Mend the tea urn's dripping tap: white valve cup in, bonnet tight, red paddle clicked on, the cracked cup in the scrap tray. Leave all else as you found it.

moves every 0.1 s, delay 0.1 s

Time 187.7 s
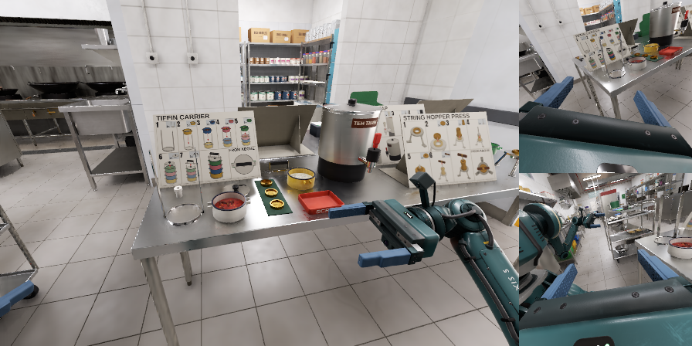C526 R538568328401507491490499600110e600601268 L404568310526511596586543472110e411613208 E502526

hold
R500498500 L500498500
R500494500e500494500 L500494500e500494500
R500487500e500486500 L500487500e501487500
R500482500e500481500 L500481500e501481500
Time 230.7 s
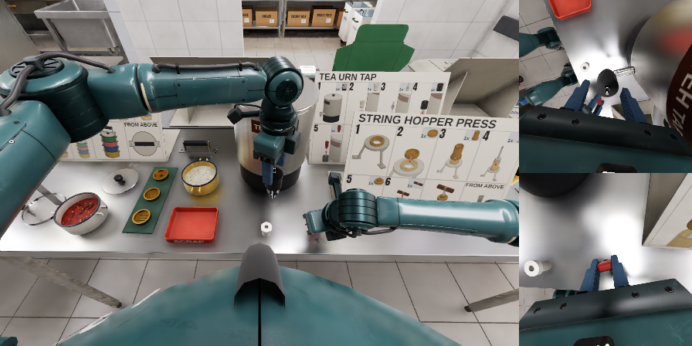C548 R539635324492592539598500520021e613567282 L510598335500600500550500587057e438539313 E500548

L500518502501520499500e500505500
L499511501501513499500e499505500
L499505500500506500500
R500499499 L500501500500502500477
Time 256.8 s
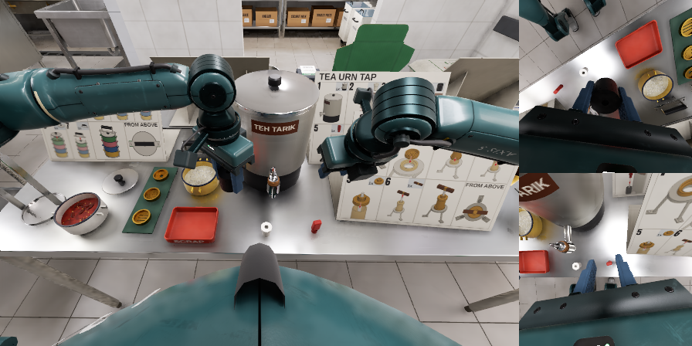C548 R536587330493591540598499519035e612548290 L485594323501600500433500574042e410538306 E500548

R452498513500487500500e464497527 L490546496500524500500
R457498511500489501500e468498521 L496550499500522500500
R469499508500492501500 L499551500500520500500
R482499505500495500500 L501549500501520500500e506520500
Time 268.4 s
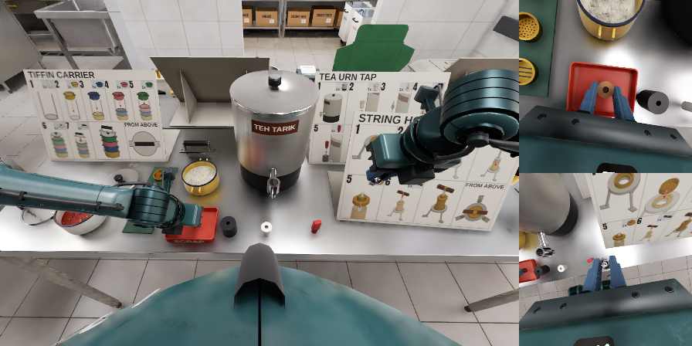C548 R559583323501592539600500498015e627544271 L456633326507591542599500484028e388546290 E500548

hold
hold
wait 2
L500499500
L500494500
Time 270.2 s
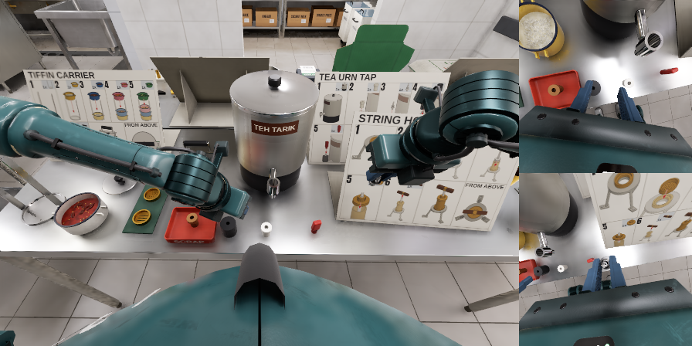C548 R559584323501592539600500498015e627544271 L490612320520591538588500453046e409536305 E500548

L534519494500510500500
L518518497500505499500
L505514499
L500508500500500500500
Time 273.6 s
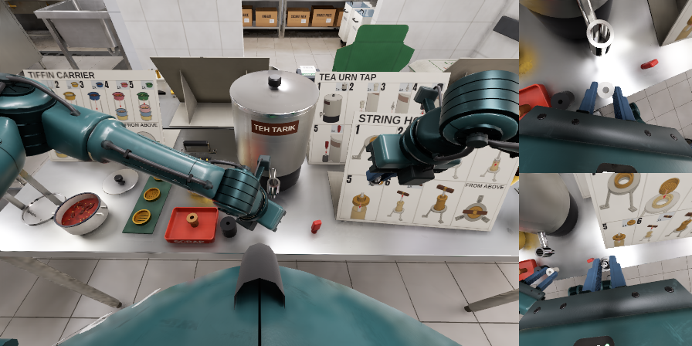C548 R559584323501592539600500498015e627544271 L506617319525590534580500441028e422541311 E500548

L500453504499499500500
L499463514499498500500
L499475523500498500500
L499487522500498500500
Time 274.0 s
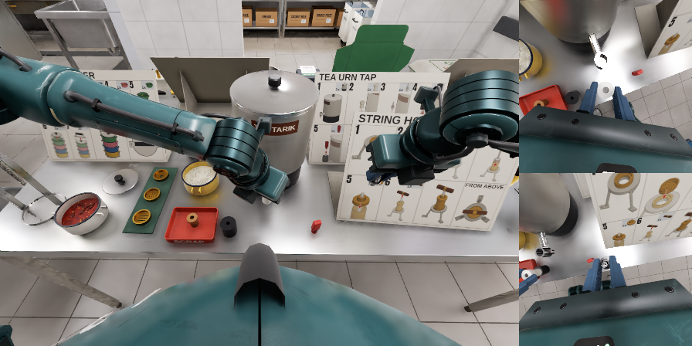C548 R559584323501592539600500498015e627544271 L506599323524591535582500443028e420529309 E500548

L499496515
L499500508
hold
hold
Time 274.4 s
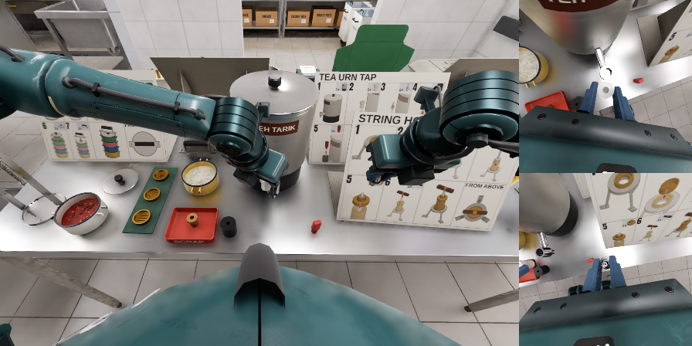C548 R559584323501592539600500498015e627544271 L505597329523591535583500444028e419528309 E500548

hold
L505500505
L509501511
L510503513
L509504513
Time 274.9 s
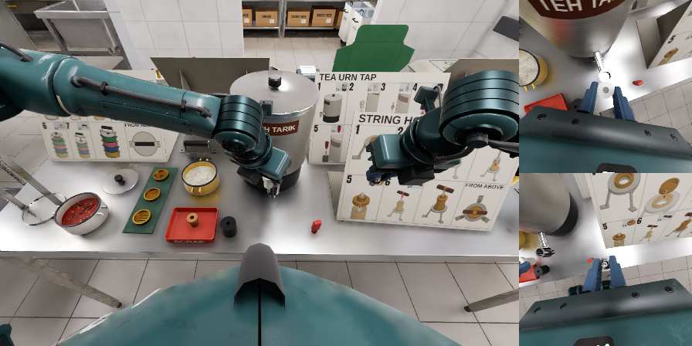C548 R559584323501592539600500498015e627544271 L507597331523591535583500444028e421528309 E500548

L507505510
L505506506
L502506503
L500505501
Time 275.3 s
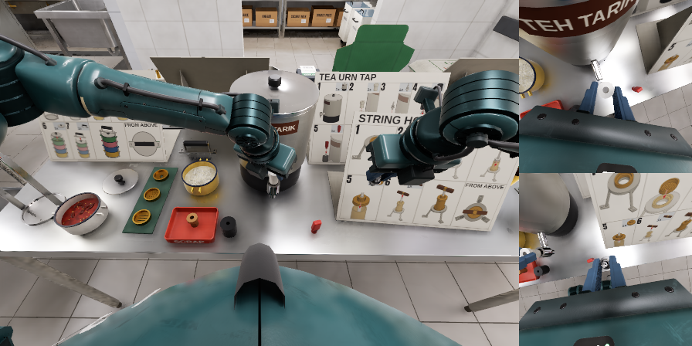C548 R559584323501592539600500498015e627544271 L511599335523591535583500444028e424530311 E500548

L500506500
L500506500
L500504499
hold
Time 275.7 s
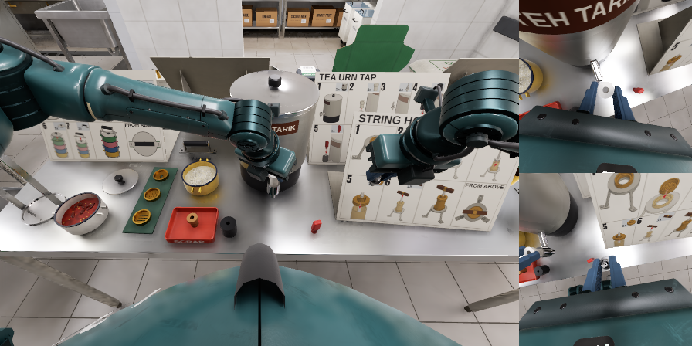C548 R559584323501592539600500498015e627544271 L511602336523591535583500444028e425531311 E500548

hold
L500503500e501498500
L500507500
L500510500
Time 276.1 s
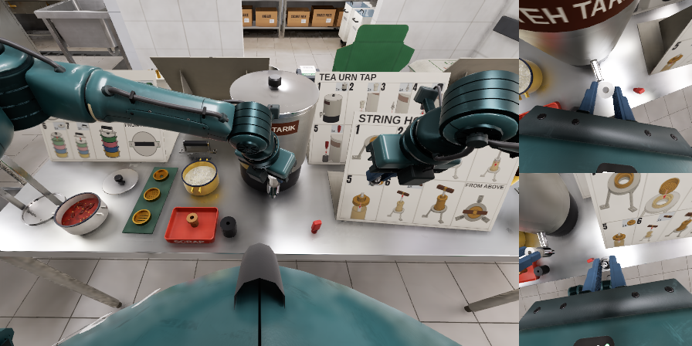C548 R559584323501592539600500498015e627544271 L511602336523591535583500444028e425531311 E500548

L500511500
L500510500
L500508500
L500505500
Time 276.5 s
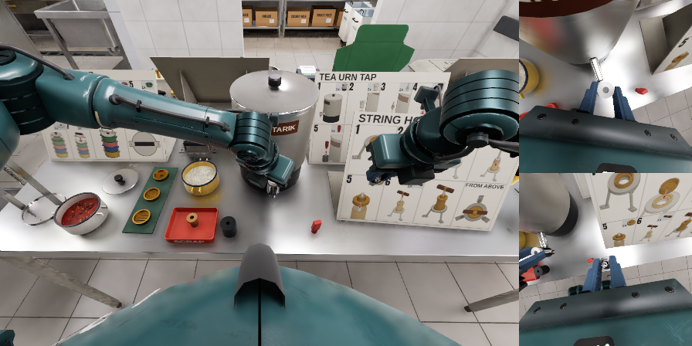C548 R559584323501592539600500498015e627544271 L511607336523591535583500444028e426533311 E500548

L500506500500500500516
hold
R500500501
hold
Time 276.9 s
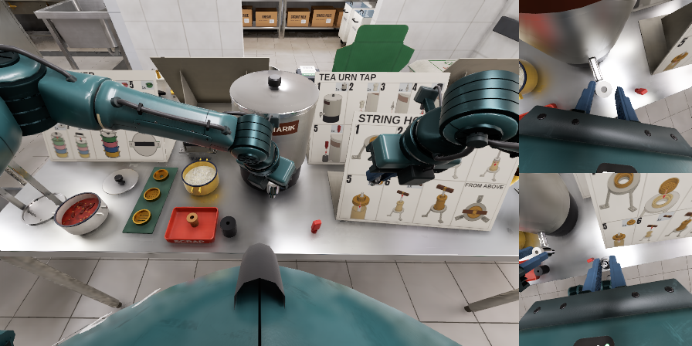C548 R559584323501592539600500498015e626544271 L511608336523590536583501444041e426534312 E500548

hold
hold
L500498499
L499494498
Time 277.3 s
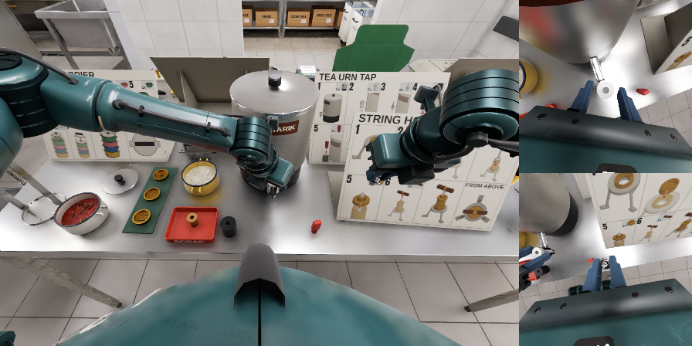C548 R559583323501592539600500498015e626544271 L511608336523591536583501444044e426534311 E500548

L497488496500499500520
L492481492499497499500
R499500500 L486478490498492499500
R494501501500498500500 L482485490496482498500
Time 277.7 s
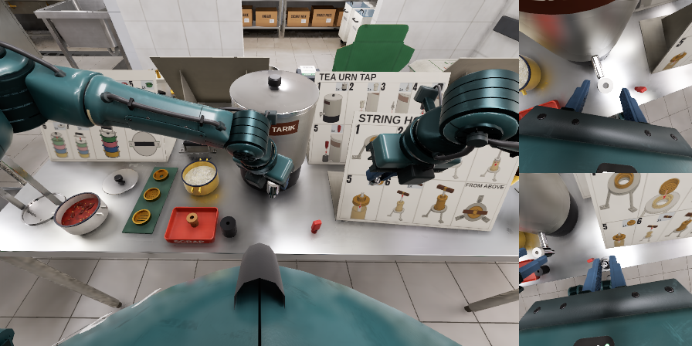C548 R559584323501592539600500498015e626544271 L510604334523591536584500445055e423531310 E500548

R487503502500496500500 L480496491493472497500
R475506504500493500500 L478503491492468496500
R464509506500490500500 L476505491493467496500
R456510507500488500500 L475506491493467496500e491503497
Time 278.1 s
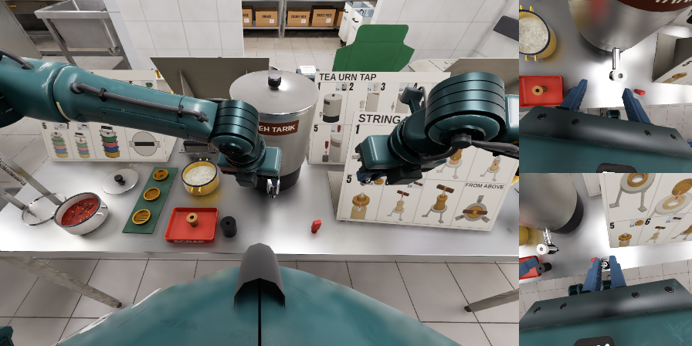C548 R553585324498592539600500504015e623545276 L500600330514593534598492481064e418530309 E500548

R452511508501487500500 L477507491492468496500e490502496
R450512508501487500500e468508534 L479509492492468496500
R451512508500487501500 L481511492492467496500
R454509508500487501500 L484513492493467496500
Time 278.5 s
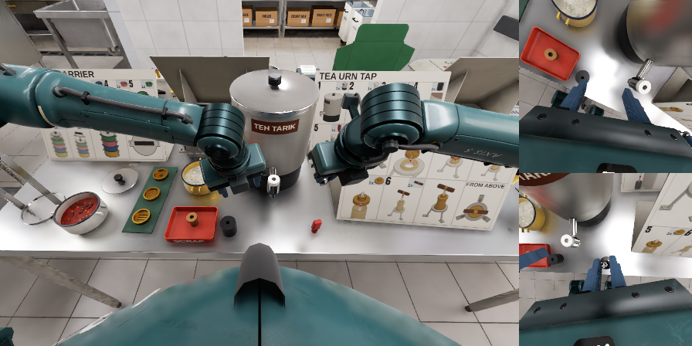C548 R532590328491592538597499523015e610549292 L490602326504596528594487532064e414532307 E500548

R460510506500488500500 L486515493493467497500
R471507504500492500500 L488517494492467497500
R483504502500496501500 L490520495492467496500
R492501501501498501500 L493523496493468496500
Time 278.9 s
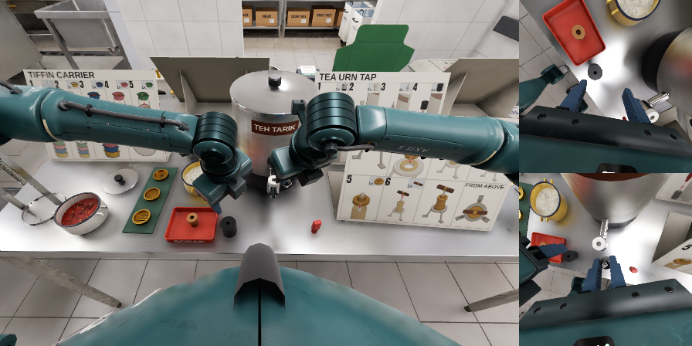C548 R516594331486592536592499538015e597552301 L484608323498598519570488571064e411538306 E500548

L496525497493468496500
L499525497493470496500
L500523498494474497500
L500517499496481498500
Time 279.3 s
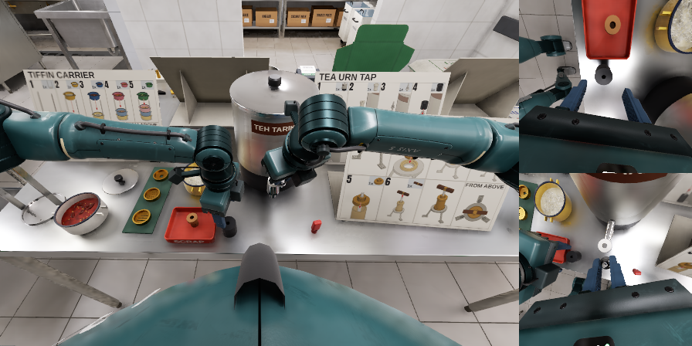C548 R512595331484592536591500541015e596552302 L481620321498600505521496598064e409547305 E500548

L501510499498489499500
L500505500499495499500
hold
L500500500500500500500
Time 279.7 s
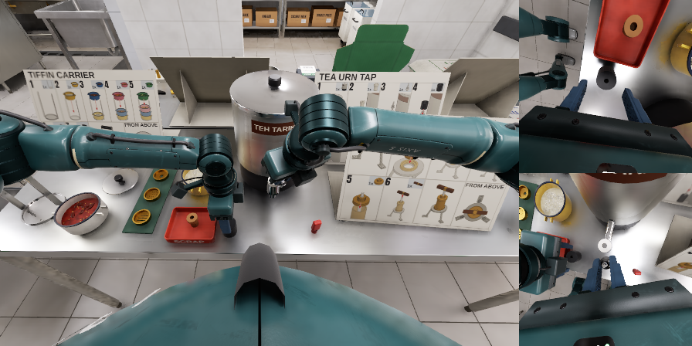C548 R512595331484592536591500541015e596552302 L482625321500600500501500600064e409551305 E500548

hold
R500500501 L500500500500500500492
R498500506 L499505500
R495501512 L499511500e501503500
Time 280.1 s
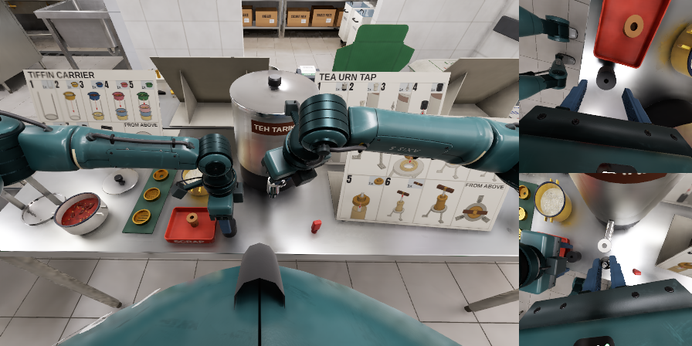C548 R512595331484592536591500541015e596552302 L482625321500600500500500600060e409551305 E500548

R493502515 L499517500e502505500
R493503515 L499521501
R495504512 L499524500
R497505507 L500523500
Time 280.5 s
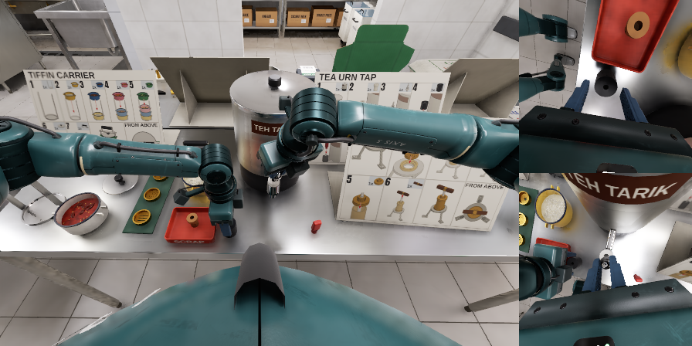C548 R510596337484592536591500541015e592553303 L481632321500600500500500600056e410554305 E500548

R499505503 L500518501
R500505501 L499512500
R500506500 L499506499
R500506499 L500502499
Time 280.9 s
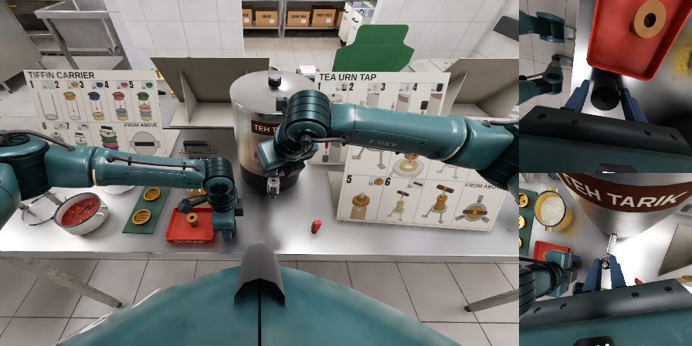C548 R509598339484592536591500541015e591554304 L481640321500600500501500600056e412558304 E500548

hold
hold
hold
L500500501500500500477
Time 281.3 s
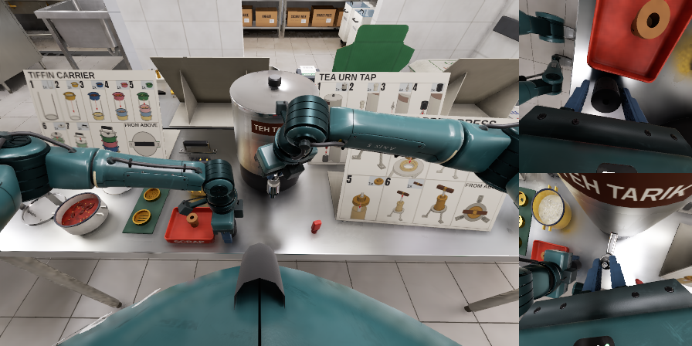C548 R509599339484592536591500541015e591555304 L481641321500600500501500600056e412559304 E500548

hold
hold
hold
hold
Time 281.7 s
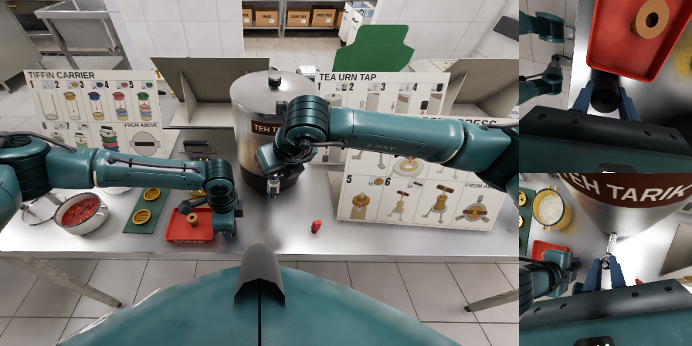C548 R509599339484592536591500541015e591555304 L481641321500600500501500600042e412559304 E500548

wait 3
R500503500
R500505500
R500505500
R500504500
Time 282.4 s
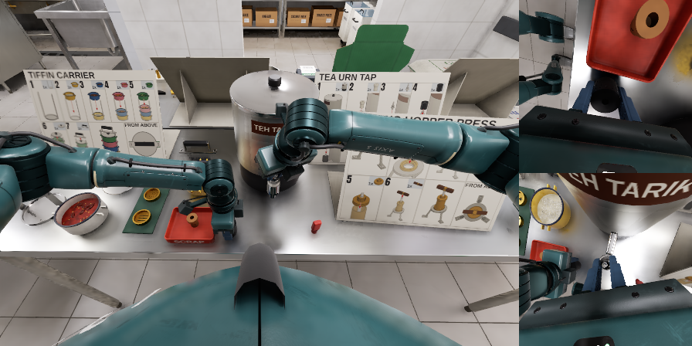C548 R509601339484592536591500541015e591555303 L481641321500600500501500600042e412559304 E500548

R500503500
R500501500499500500516
R500501500
hold
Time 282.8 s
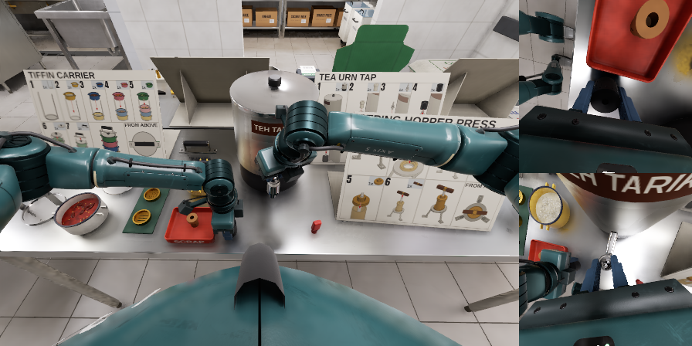C548 R509602339484592536591500541024e591556303 L481641321500600500501500600042e412559304 E500548

hold
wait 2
R500499500 L500499500
R501495498 L500494500500497500500
R503490495 L500487500500493500500
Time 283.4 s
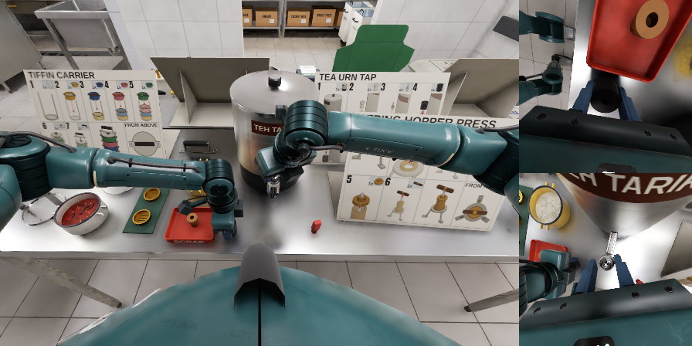C548 R509602339484592536591500541031e591556303 L481641321500600500500500600042e412559304 E500548

R506481490 L501476499500486500500
R511475485500500500512 L500466499500480500500
R524481481500504500500 L500458500500476500500e495478502
R536492480500508500500 L501453500500473500500e496477502
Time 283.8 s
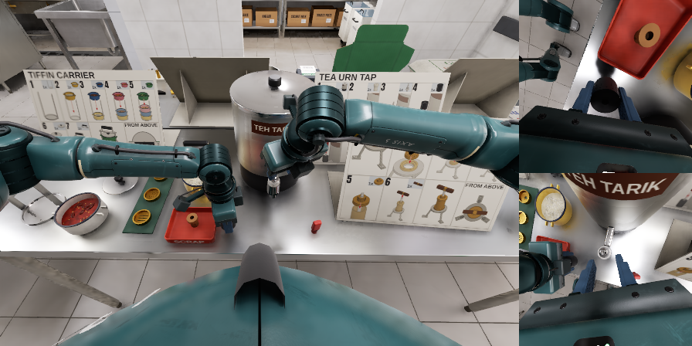C548 R513593334484592536592500540040e595552302 L481629321501600500475500597042e409555304 E500548

R542501481500510500500 L501451500500472500500e494479500
R542509482500510500500 L500452499499472500500e496480500
R538519484500509499500 L502452500499471500500e499479501
R532528486499508499500 L505453502499469500500e504479504
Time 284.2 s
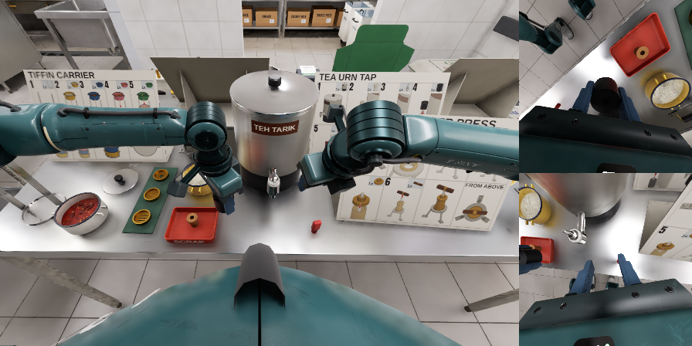C548 R532595325489592539597500526043e609552292 L481607321501600500437500577042e407545304 E500548

R521537491499505500500 L512460506499465500500e512479506
R510543495e509515486 L520469509499462500500
R504542498e502515492 L525480511500460500500
R501536499e499514496 L528490513500459500500
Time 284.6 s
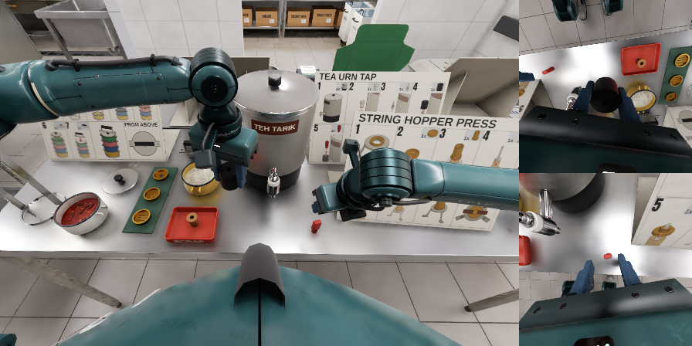C548 R539611322492592538598500520043e617557283 L488590324500600500405500532042e412536307 E500548

R499525499 L532498515500460500500
R500515500 L535502516500460500500
R500507500 L534504515500463500500
L530504514500468500500
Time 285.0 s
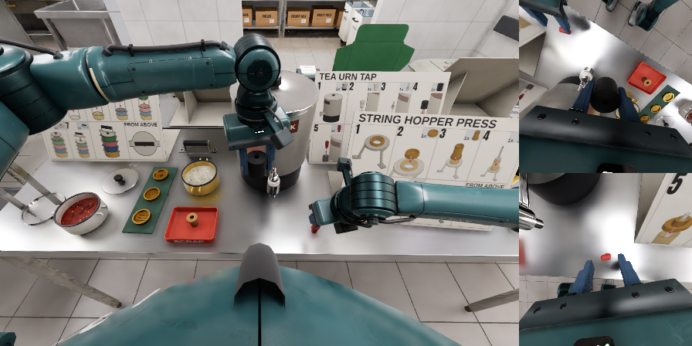C548 R540621322492592538598500520043e616561281 L502589330499600499404499471042e426534311 E500548

L521503510501477499500
R500500500 L513502506501486499500
L506501503
L502500501500498500500
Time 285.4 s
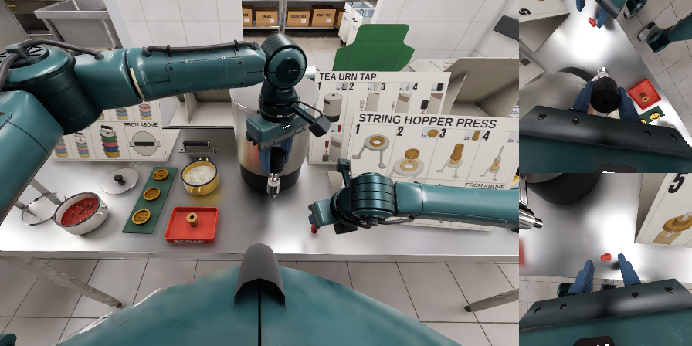C548 R540621322492592539598500521043e616562281 L511590334500600500417500444042e437535313 E500548

L500500500
hold
L499501500
L499506501
L500511502
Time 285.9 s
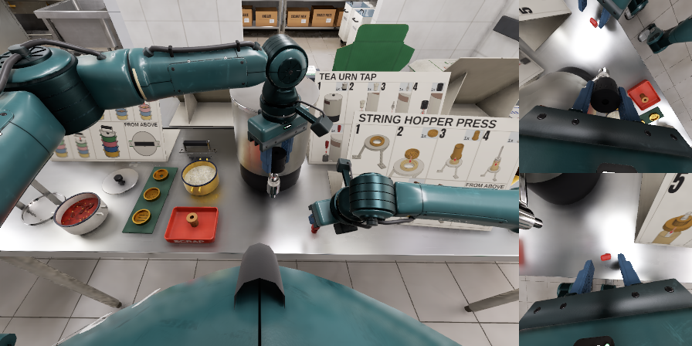C548 R540621322492592539598500521043e616562281 L511591334500600500418500443042e437535313 E500548

L500517504
L499521504
L499521503
L500517501
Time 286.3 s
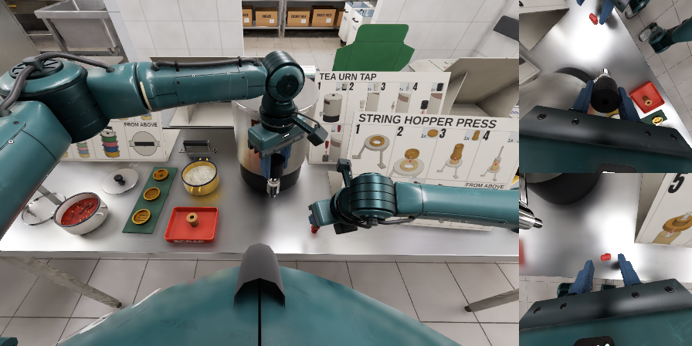C548 R540621322492592539598500521043e616562281 L511598335500600500418500443042e438539313 E500548

L501514500
L500511500
L499507500
Le500498500
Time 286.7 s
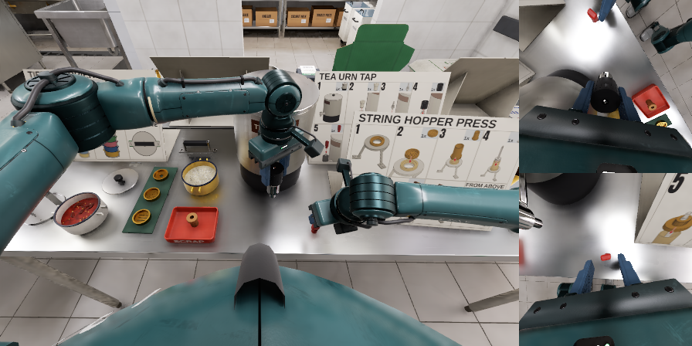C548 R540621322492592539598500521043e616562281 L511604336500600500418500443042e438543313 E500548

hold
hold
L501501500
hold
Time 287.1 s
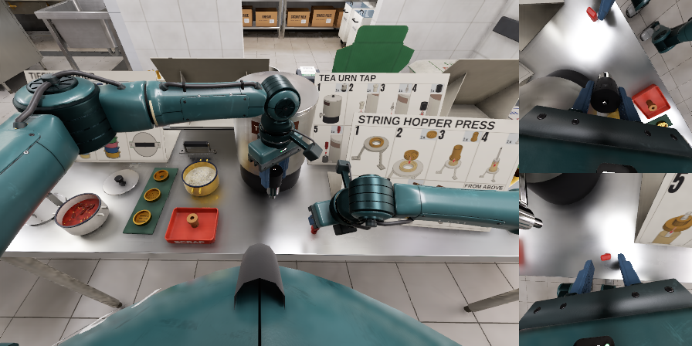C548 R540623322492592538598500521043e616562281 L510606336500600500418500443042e438543313 E500548

L501502500
L501504500
L500505500
L500505500
